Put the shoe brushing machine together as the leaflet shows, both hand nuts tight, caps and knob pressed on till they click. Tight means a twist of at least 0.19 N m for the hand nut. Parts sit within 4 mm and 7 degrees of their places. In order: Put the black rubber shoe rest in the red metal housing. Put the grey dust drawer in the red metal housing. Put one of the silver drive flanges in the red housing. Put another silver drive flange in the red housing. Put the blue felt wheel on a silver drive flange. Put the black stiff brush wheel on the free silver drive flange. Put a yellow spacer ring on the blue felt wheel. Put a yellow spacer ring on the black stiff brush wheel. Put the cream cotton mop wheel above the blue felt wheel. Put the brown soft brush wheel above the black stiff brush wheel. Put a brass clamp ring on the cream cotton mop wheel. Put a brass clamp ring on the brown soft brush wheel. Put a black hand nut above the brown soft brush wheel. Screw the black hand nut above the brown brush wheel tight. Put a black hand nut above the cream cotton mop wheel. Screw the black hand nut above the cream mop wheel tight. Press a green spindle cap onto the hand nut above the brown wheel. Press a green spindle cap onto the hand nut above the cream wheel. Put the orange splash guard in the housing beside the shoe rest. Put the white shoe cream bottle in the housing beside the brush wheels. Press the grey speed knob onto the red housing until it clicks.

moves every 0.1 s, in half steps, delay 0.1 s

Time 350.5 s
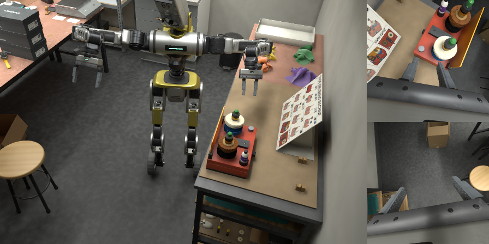C542 R394722553483582445405500530110e370702642 L591740575499582443400500502044e626725662

L469434537e508494467
L475450529e508488471
L487472515
hold
hold
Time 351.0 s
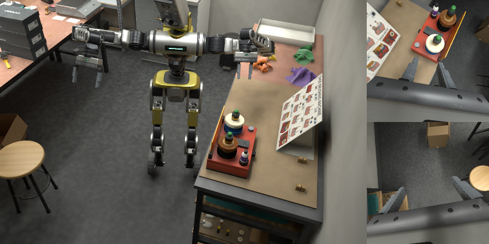C542 R394722553483582445405500530110e370702642 L585726583499582443400500502044e627723656

L498500499
hold
hold
hold
hold
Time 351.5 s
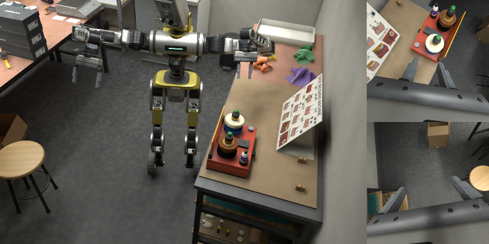C542 R394722553483582445405500530110e370702642 L585726583499582443400500502044e627723656

hold
hold
hold
hold
hold
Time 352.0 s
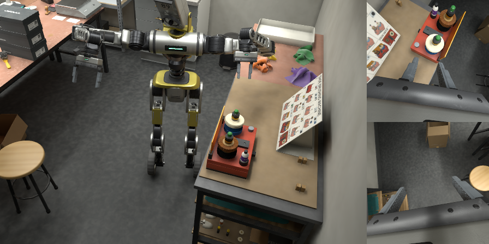C542 R394722553483582445405500530110e370702642 L585726583499582443400500502044e627723656

done
